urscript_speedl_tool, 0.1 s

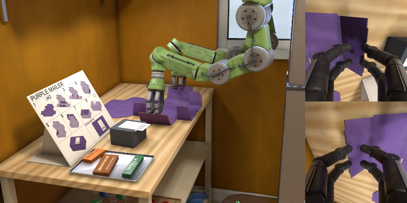R 134 582 2068, 10 94 34, -33 35 -88, 14, tips 18 -14 146, 18 16 146, -18 16 147, -18 -17 146. L -12 584 1666, -13 94 -33, -32 -35 -88, 16, tips 18 16 146, 18 -16 147, -18 -15 147, -18 15 146. Base. Camera 656, -1 31 95, 100 4 0

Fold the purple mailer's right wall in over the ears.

speedl(in_tool([0.000, 0.000, 0.000, 0.00, 0.00, 0.00]), a=5) # right
rq_move(223) # right
set_thumb([0.000, 0.000, 0.000]) # right
set_index([0.000, 0.000, 0.000]) # right
set_middle([0.000, 0.000, 0.000]) # right
set_ring([0.000, 0.000, 0.000]) # right
speedl(in_tool([0.000, 0.000, 0.000, 0.00, 0.00, 0.00]), a=5) # left
rq_move(255) # left
set_thumb([0.000, 0.000, 0.000]) # left
set_index([0.000, 0.000, 0.000]) # left
set_middle([0.000, 0.000, 0.000]) # left
set_ring([0.000, 0.000, 0.000]) # left
set_base([0.000, 0.000, 0.00])
